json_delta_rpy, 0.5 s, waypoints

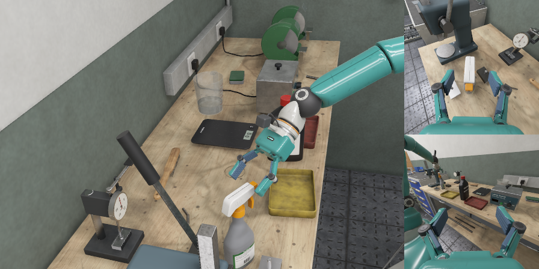R 417 -70 262, 15 99 -7, 99 -15 0, 96. L 129 794 232, -17 82 -55, 98 21 0, 72. Camera -501 1176 832, 77 -35 -53, -45 -89 -8

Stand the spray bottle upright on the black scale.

{"right": {"position": {"x": -0.3, "y": 0.0, "z": 0.1}}, "left": {"position": {"x": -8.0, "y": 27.4, "z": -18.3}, "rotation": {"roll": -0.3, "pitch": 0.1, "yaw": -0.5}}}
